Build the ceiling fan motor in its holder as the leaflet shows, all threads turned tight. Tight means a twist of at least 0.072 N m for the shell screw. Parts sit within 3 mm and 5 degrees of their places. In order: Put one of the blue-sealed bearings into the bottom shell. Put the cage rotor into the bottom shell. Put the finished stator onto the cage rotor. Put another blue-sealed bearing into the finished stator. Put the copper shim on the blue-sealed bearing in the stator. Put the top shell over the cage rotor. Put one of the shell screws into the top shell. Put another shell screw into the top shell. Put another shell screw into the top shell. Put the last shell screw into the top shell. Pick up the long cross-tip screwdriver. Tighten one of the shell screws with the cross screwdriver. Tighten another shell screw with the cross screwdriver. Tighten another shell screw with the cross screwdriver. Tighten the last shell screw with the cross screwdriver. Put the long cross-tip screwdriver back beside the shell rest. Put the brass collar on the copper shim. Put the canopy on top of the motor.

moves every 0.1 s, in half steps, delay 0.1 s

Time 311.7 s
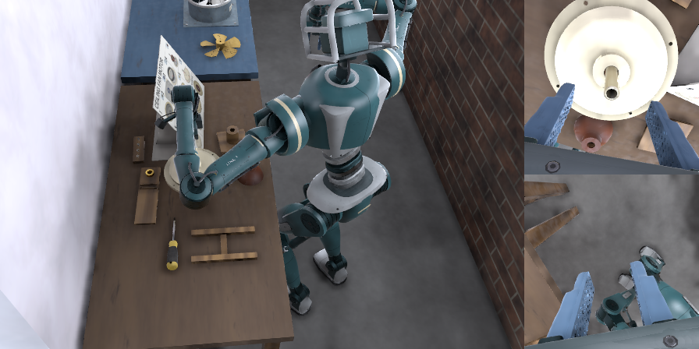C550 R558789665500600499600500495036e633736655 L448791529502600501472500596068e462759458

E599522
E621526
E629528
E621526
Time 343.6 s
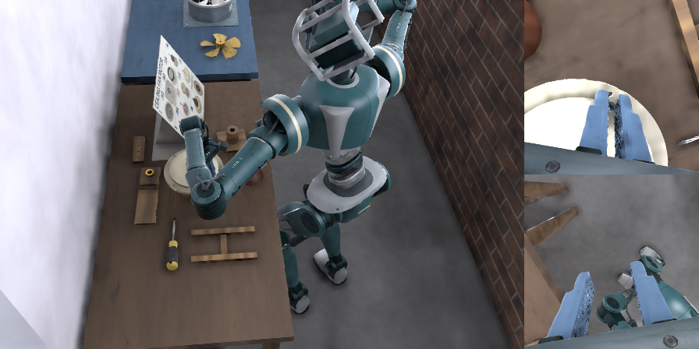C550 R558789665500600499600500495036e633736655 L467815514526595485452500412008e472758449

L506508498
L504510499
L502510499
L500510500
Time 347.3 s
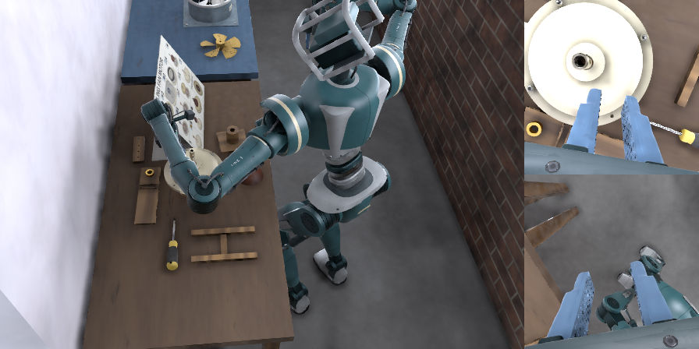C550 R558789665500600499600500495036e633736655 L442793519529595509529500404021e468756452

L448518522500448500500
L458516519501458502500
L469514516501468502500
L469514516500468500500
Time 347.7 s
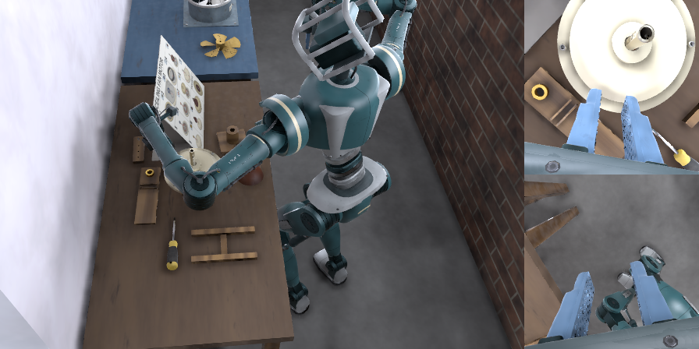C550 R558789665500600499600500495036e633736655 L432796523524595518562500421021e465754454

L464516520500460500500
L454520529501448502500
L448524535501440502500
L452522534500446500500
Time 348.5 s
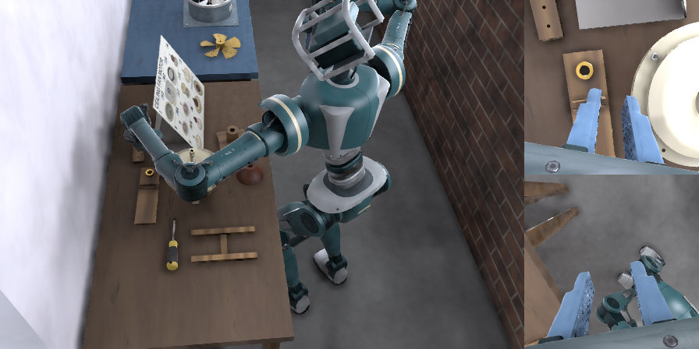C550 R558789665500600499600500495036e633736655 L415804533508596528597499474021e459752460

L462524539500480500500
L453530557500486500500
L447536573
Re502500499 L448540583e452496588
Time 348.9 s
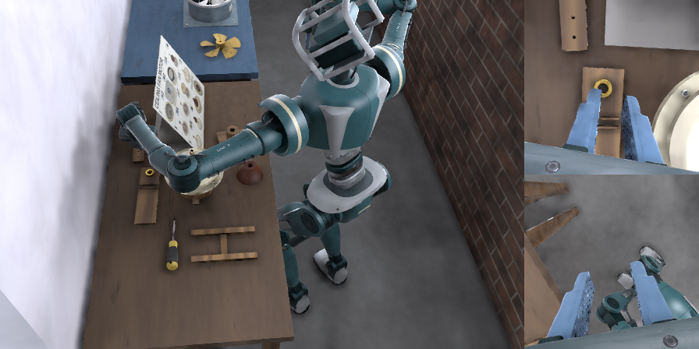C550 R558789665500600500600500495036e633736655 L406809543503596529600499491021e453752469

L452540588e457496597
L456536593
L465540595500500500500
L472542591
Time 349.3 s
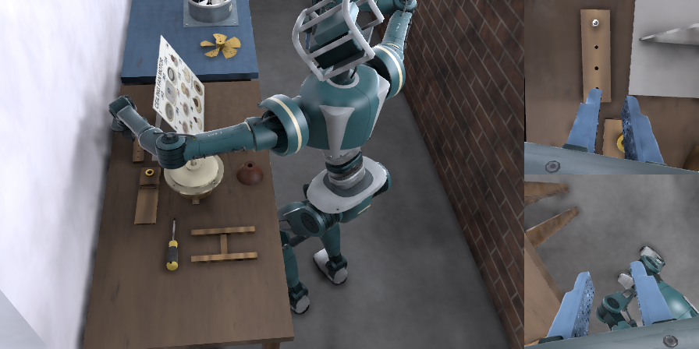C550 R558789665500600500600500495036e633736655 L394818562503596529600500492021e443752490

L477542582
L486536557
L492528530
L495514512
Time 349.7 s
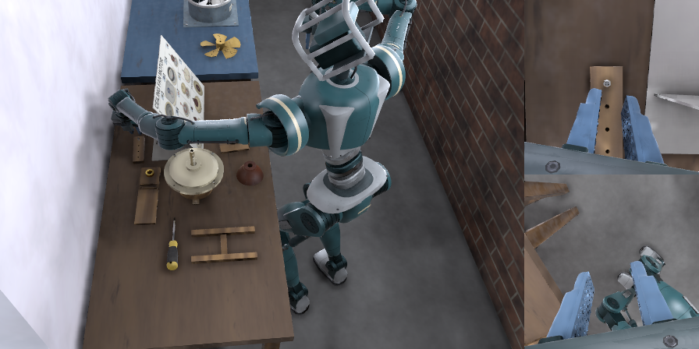C550 R558789665500600499600500495036e633736655 L389827579503596529600499492021e440757511

hold
L500500500
hold
hold
hold
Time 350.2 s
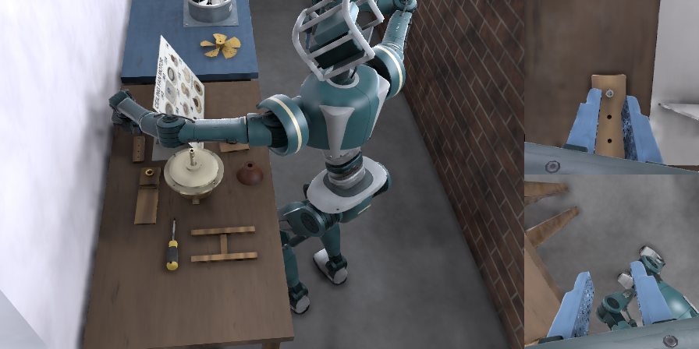C550 R558789665500600499600500495036e633736655 L389829580502596529600500492021e440758513

L500510500502498499500
L499522498
L499532498
L500534500
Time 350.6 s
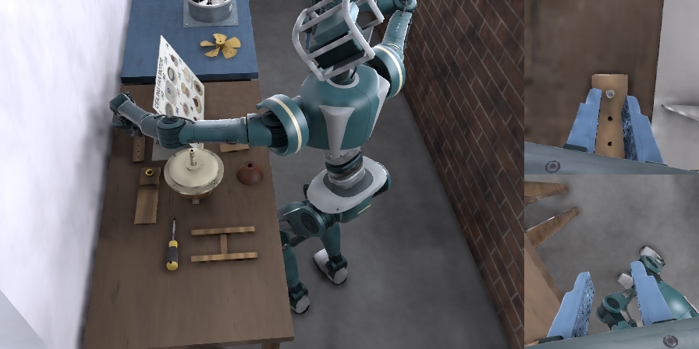C550 R558789665500600499600500495036e633736655 L389831580502595530600500493021e440759513

L500528500
L500522500
L500512500
L500504500
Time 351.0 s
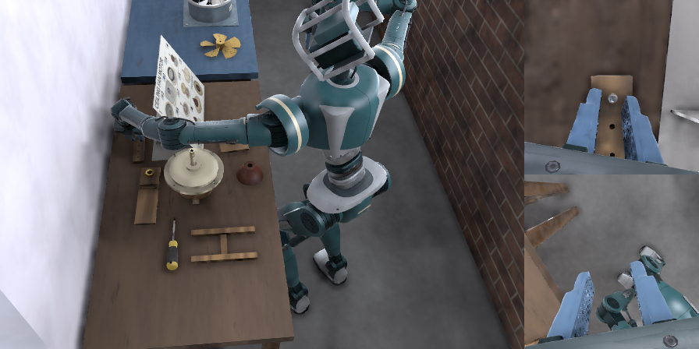C550 R558789665500600499600500495036e633736655 L389838580502595530600500493021e440762514

hold
hold
L500500500500500500479
hold
hold
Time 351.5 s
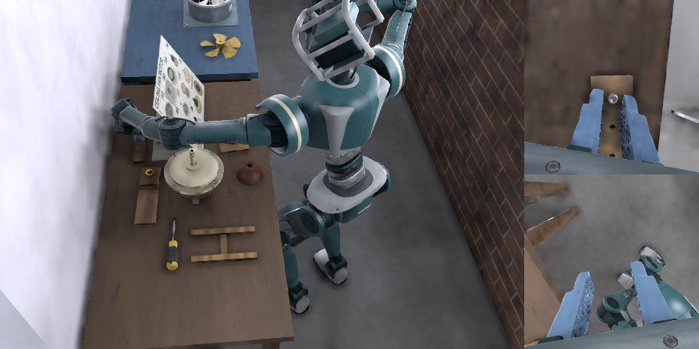C550 R558789665500600499600500495036e633736655 L389838580502595530600500493012e440762514

hold
hold
hold
L499486498
L501470496
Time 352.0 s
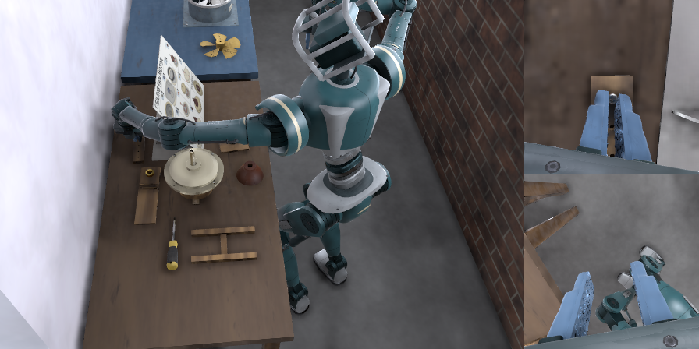C550 R558789665500600499600500495036e633736655 L389838580502595530600500493008e440762514

L503452482500504500500
L505444463500508500500
L511452434500512500500
L516464411500518500500
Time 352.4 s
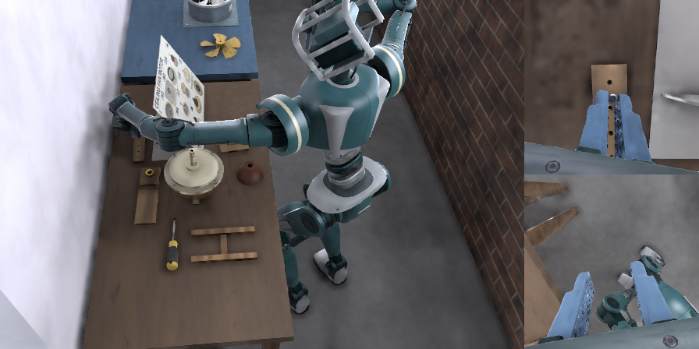C550 R558789665500600499600500495036e633736655 L389828576503595530599500490008e440758508

L524470401500522500500
L529474399499522498500
L536474401499522498500
L544472405500522500500
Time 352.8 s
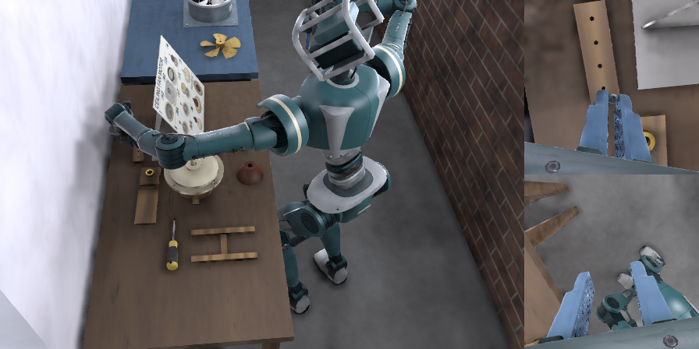C550 R558789665500600499600500495036e633736655 L395822555507595529597500475008e444754487

L551472407500522500500
L556474409497522499500
L561474412497524499500
Re498500501 L566474417500524500500e559504427
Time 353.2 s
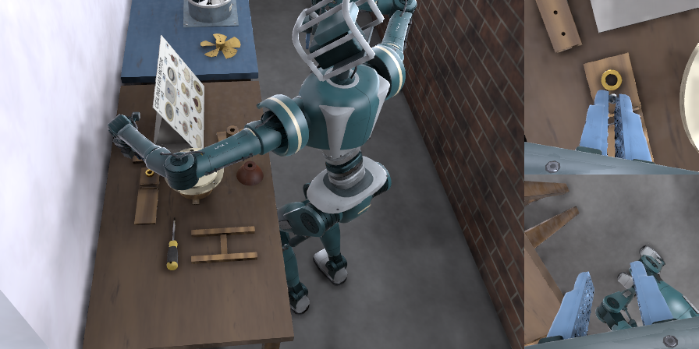C550 R558789665500600499600500495036e633736655 L406816534512596527592500460008e454752468

L572476421500522500500e566510429
L576480426499522498500e566510437
L572494436499520498500
L566508448499516498500
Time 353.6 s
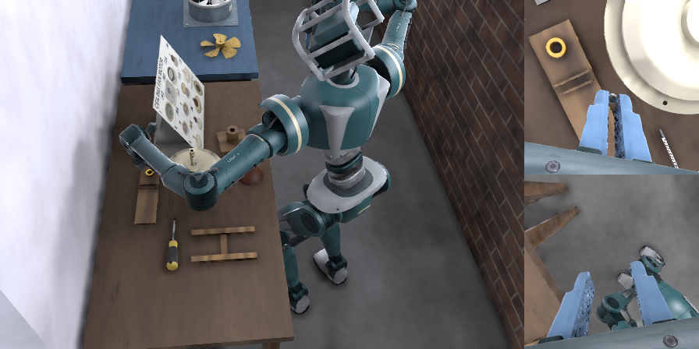C550 R558789665500600499600500495036e633736655 L421810517516596525583501445008e468754452

L546518465499512498500
L524522482
L508516493499502498500
L503506497
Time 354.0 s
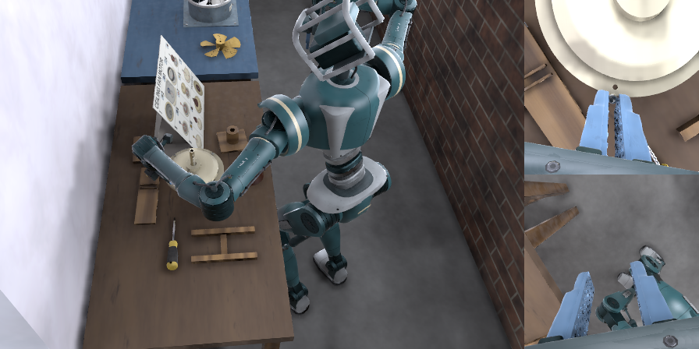C550 R558789665500600499600500495036e633736655 L432813509519595523578500437008e477754445

hold
hold
hold
L501502502
L504506505
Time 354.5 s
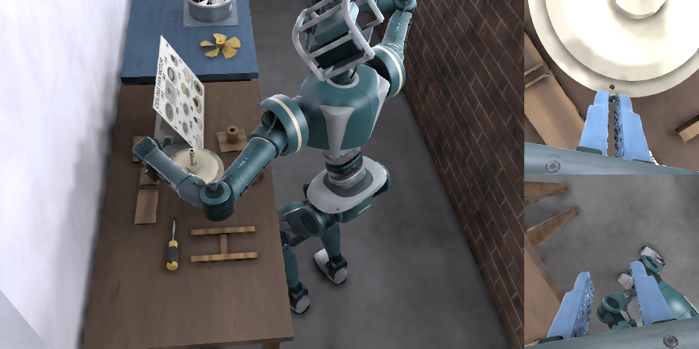C550 R558789665500600499600500495036e633736655 L432814509519595523578500437008e478754445

L504510505
L504510505
L503510503
L503510501
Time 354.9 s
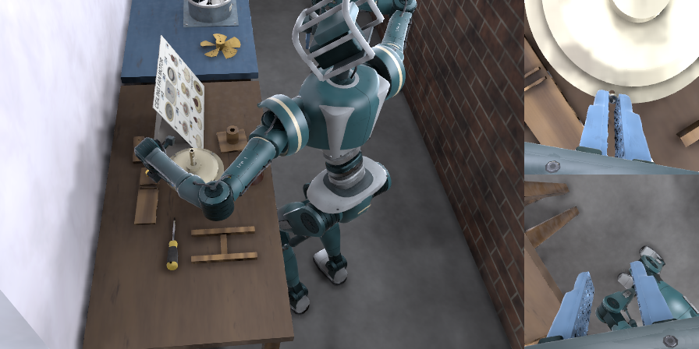C550 R558789665500600499600500495036e633736655 L433816510519595523578500437008e477753446

L503510501
L501512502
L498512501
L500512500
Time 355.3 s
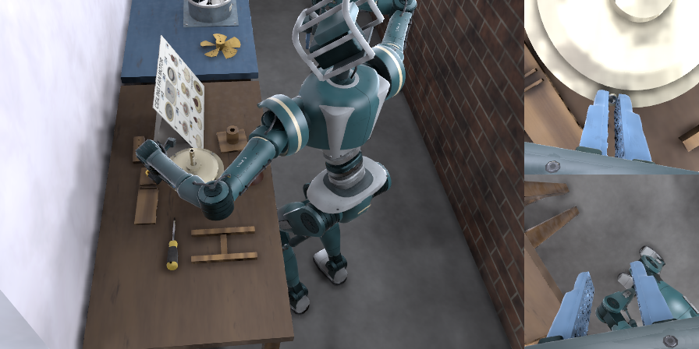C550 R558789665500600499600500495036e633736655 L433819510519595523578500437008e477753446

L500510500
L500508500e502508499
L500506500
L500500500e498494501
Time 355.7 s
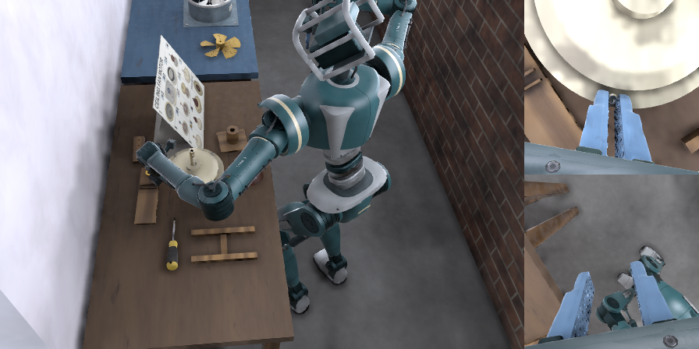C550 R558789665500600499600500495036e633736655 L433820510519595523578500437008e477754446

hold
hold
hold
hold
hold
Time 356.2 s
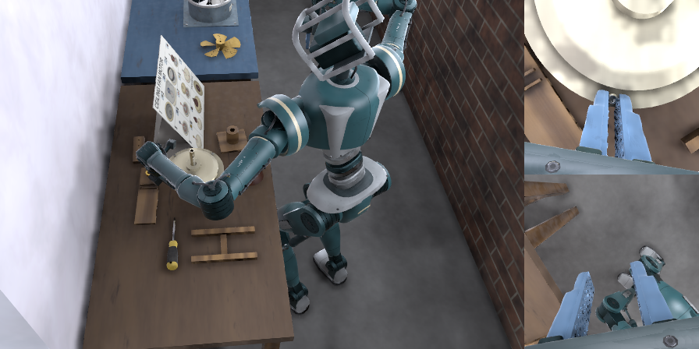C550 R558789665500600499600500495036e633736655 L433820510519595523578500437008e477753446

L500500500500500500510
L500500500500500500509
hold
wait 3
L500484500
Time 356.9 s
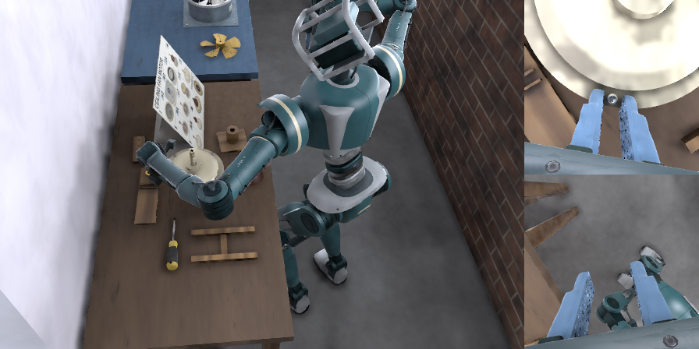C550 R558789665500600499600500495036e633736655 L433820510519595523578500437017e477753446

L500464500
L500438500
L502422499
L502434499498500501500e502506499
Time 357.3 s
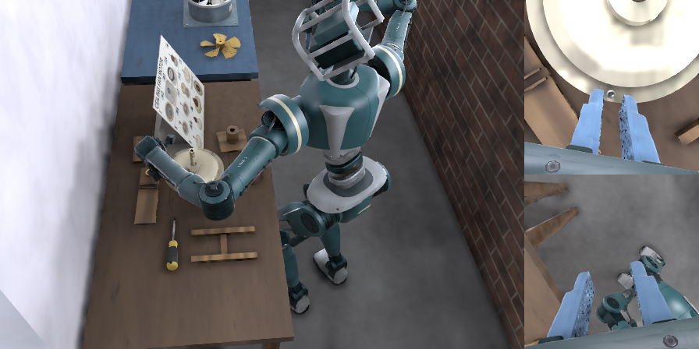C550 R558789665500600499600500495036e633736655 L433812510519595523578500437017e478753445

L500456500
L498478501
L500494500
hold
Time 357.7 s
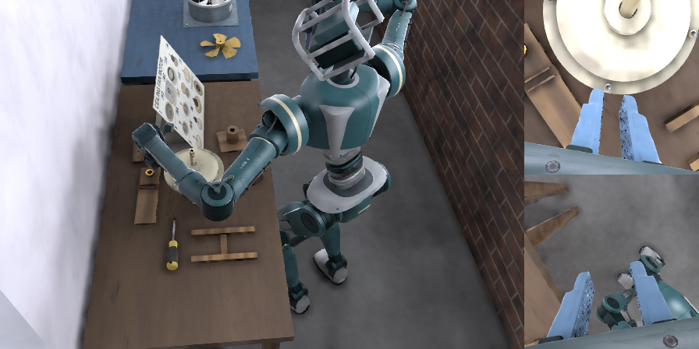C550 R558789665500600499600500495036e633736655 L433802510519596523578500437017e478753445

hold
B500500504
B501501514
B502502529
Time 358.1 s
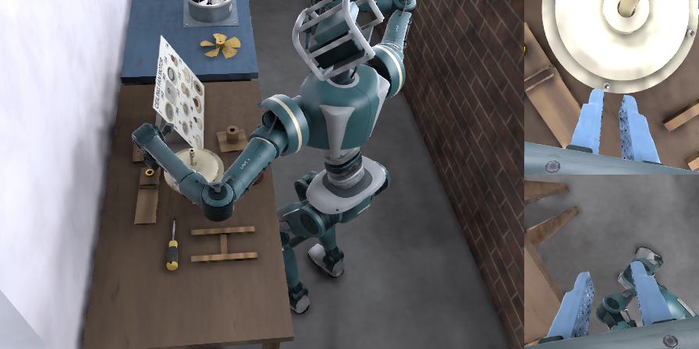C550 R557789665500600499600500496036e632736655 L434801509519596523578499438017e478753445

B503502544
B504503556
B505504564
B505504568
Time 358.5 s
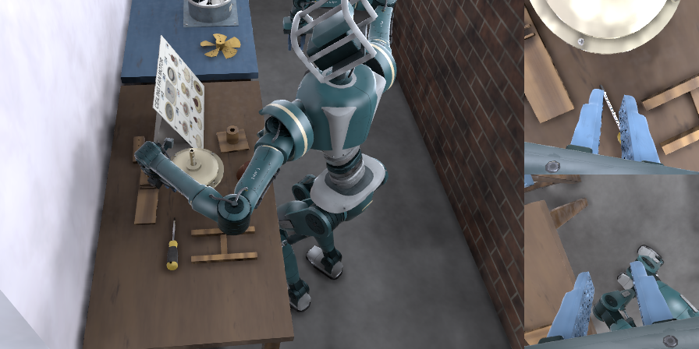C550 R537789662500600499599500511036e616736662 L438801490515596525587499450017e489753435

B504504568
B504503566
B504503559
B503503549
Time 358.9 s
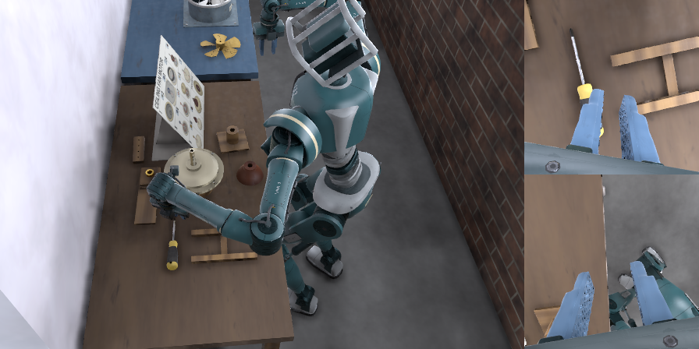C550 R510789653500600499595500531036e586736670 L448801464510596528595500469017e510753420

B502502536
B502501522
B501500510
B502501511
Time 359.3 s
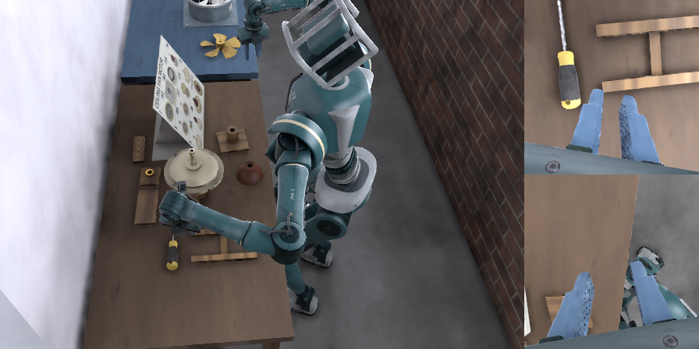C550 R497789647500600499592500540036e569736671 L454801453507595529598500478017e523753414

B505501523
B508502539
B510503553
B512504562
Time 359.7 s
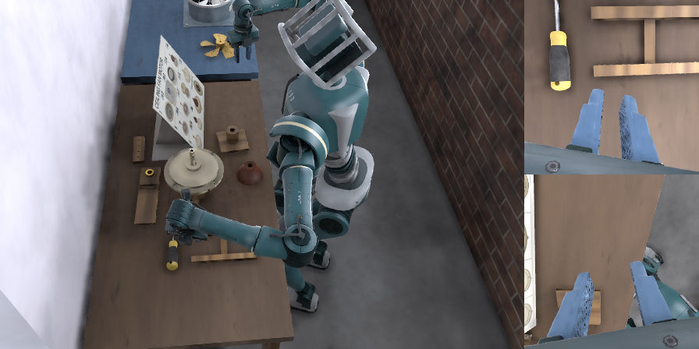C550 R489789642500600499589500546036e558736671 L458801446505596529599499485017e529753412

B513504567
B513505570
B513505568
B512504562
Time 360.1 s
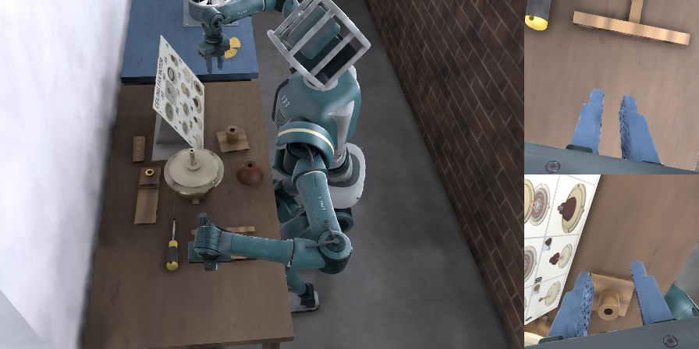C550 R460789623500600499576500565036e525736668 L476801425498596529600499508017e550753408

B510503553
B508502542
B506501528
B503501513
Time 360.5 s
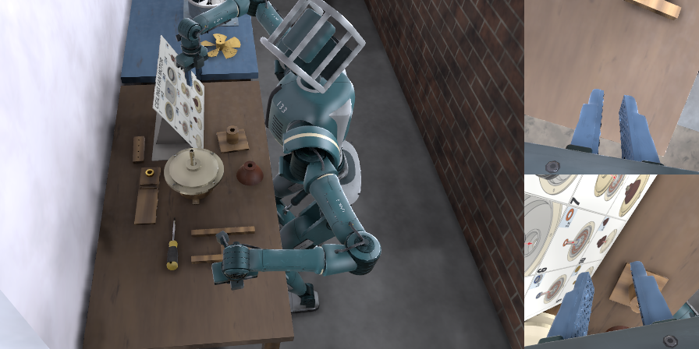C550 R444789606500600500565500576036e499736660 L489802413494595529597500523017e567753408

hold
hold
hold
hold
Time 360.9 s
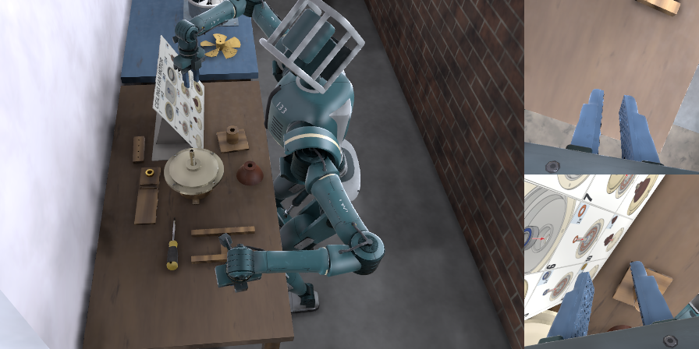C550 R443789605500600500564500577036e496736658 L491801412493596529597500524017e569753408

hold
L491504509
L482508519497502500500
L466514534494504498500
L451520548491504499529
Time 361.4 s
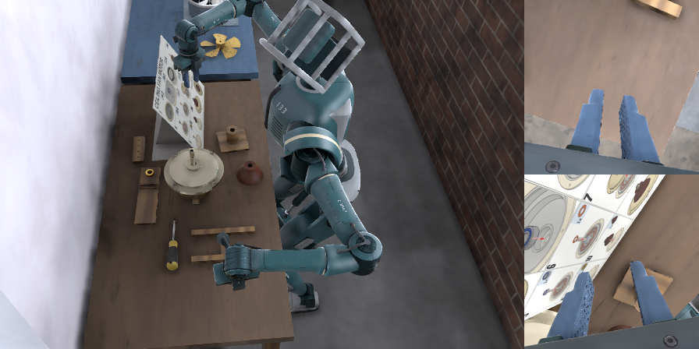C550 R443789605500600499564500577036e496736659 L489802413494596529597500524017e567753408

L439526557491506499500
L435526564490506497500
L432526564488506499500
L432526564490506500500
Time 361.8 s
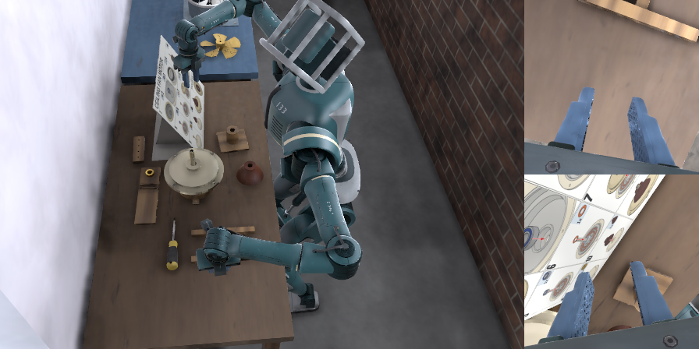C550 R443789605500600500564500577036e496736659 L476808426497598521598499519038e552752404

L432526564490506500500
L435526564490506500500
L435526564490506500500
L433526563490506500500
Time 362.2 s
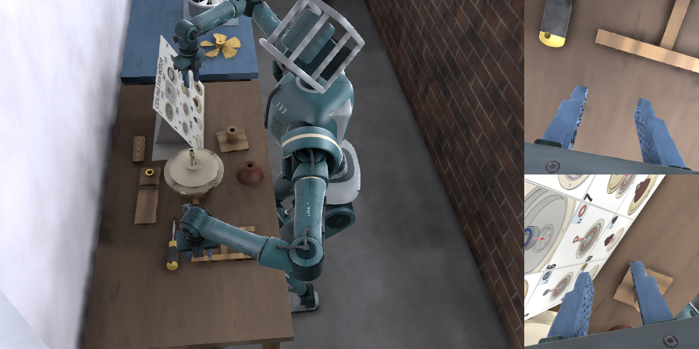C550 R443789605500600500564500577036e496736659 L460813440498599513599500514046e531752403

L432526564490506500500e395502531
L433528563490506500500
L439530557490506500500
L450534550493504500500
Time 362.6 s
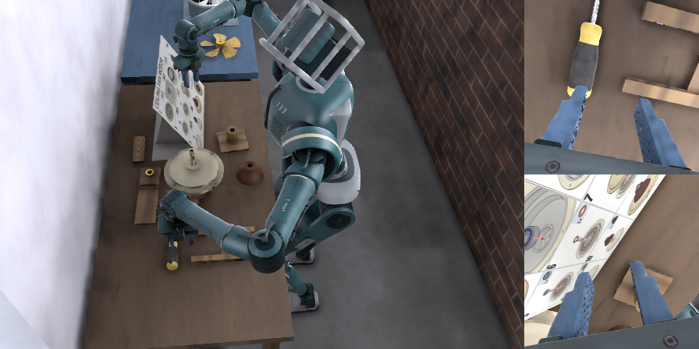C550 R443789605500600500564500577036e496736659 L445819454500600505600500510046e507754409

L464530533496504499500
L480522518497502500500
L493512507
hold
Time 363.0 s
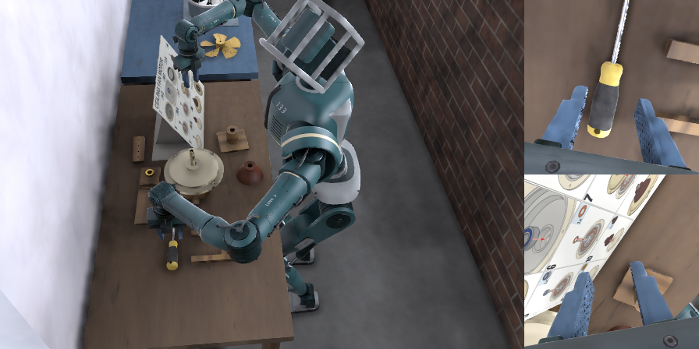C550 R443789605500600500564500577036e496736659 L437826462501600500600499507046e495756416

hold
hold
L500512500
L500526500500498500500
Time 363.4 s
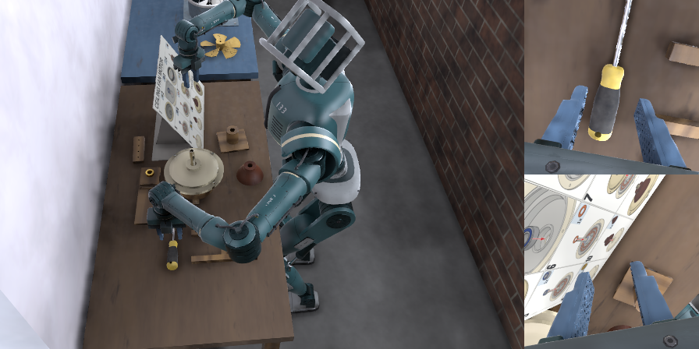C550 R443789605500600499564500577036e496736659 L437827462500600500600500507046e495756416

L501538498
L501544498500498500500
L500542500
L500538500
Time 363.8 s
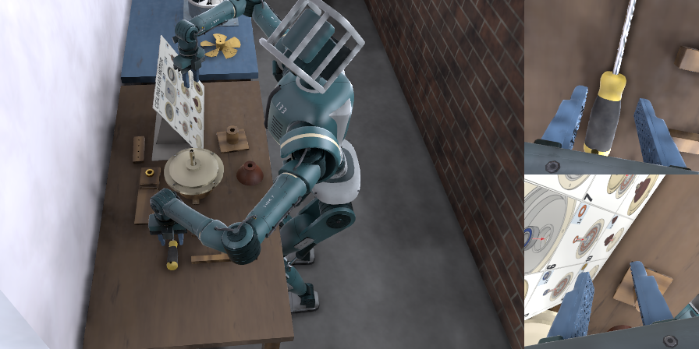C550 R443789605500600499564500577036e496736659 L437834462500600500600500508046e494759417

L498532499
L500526500
L499514502
L500504500
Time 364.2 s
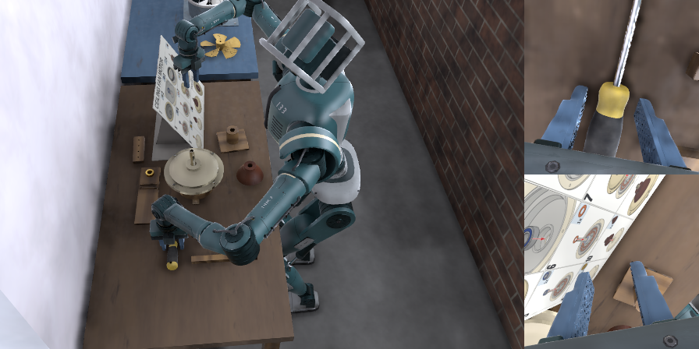C550 R443789605500600499564500577036e496736659 L437842462500600500600500508046e494762418

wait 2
L500500500500500500460
L500500500500500500460
L500500500500500500460
L500500500500500500464
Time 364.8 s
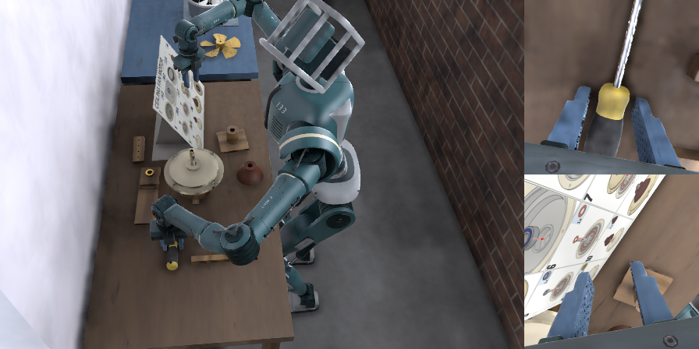C550 R443789605500600499564500577036e496736659 L437842462500600500600500508036e494762418

hold
hold
hold
hold
R500490490495500504500 L500486500
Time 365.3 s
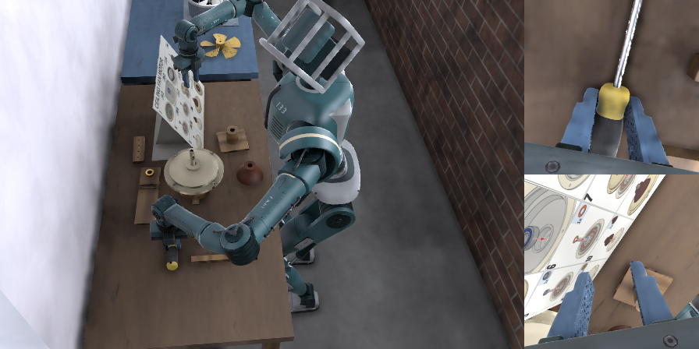C550 R443789605500600499564500577036e496736659 L437842462500600500600500508027e494762418

R501478478491498509516 L500470503500498500500
R502464467486498512500 L500454507499492502500
R501454454481496516500 L498446513497488500500e496472499
R499446446477496518500 L497454518494484498500e488478506
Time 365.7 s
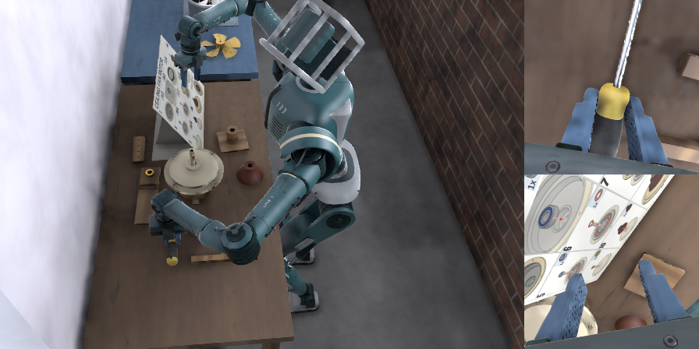C550 R443783599493599491563511577052e497735659 L437835463499600499599501512027e494760418

R502440442474496519500 L498464523492480497500e480488515
R502442442476496520500 L500468532492470497500e472488522
R501446447477496518500 L498464540491462496500
R502446450476496517500 L499464543489462495500
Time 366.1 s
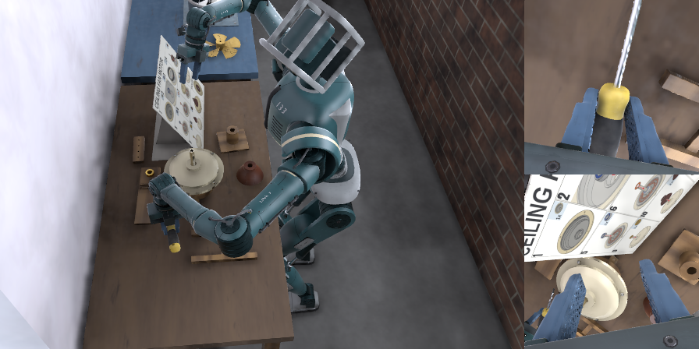C550 R443770587479594473557534575052e499734660 L436826469502600494595500532027e490756421

R502446450476496517500 L498466540489464495500
R502442445474496519500 L500472534491470496500
R503436441474496519500 L498476530493474495500
R502440445476496517500e502486497 L499470539492466494500
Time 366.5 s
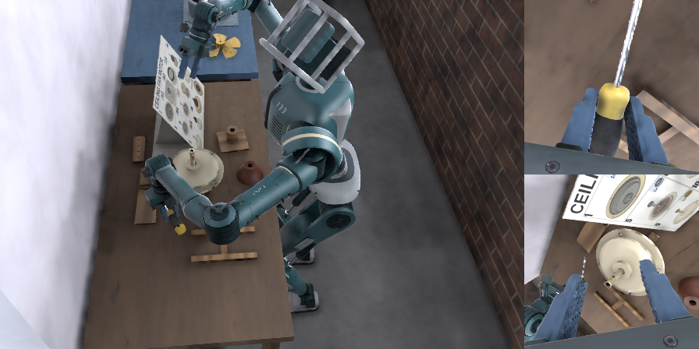C550 R444757575468584456549555568052e500733660 L436819478508599487584500555027e482754428

R502448452478496517500 L500462549491456491500
R501460464482498514500 L499458553490456490500
R501472474486498510500 L500460549490458490500
R500486486 L501470540494466491500
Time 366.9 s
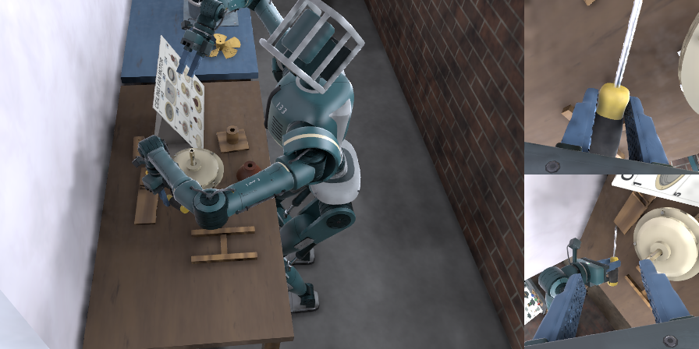C550 R444747565460572443541569560052e500730659 L436811488519597485562500578027e474751437

L500476532497474493500
L499472536496470492500
L501466547495462489500e481474543
L501464550495460487500e482466546
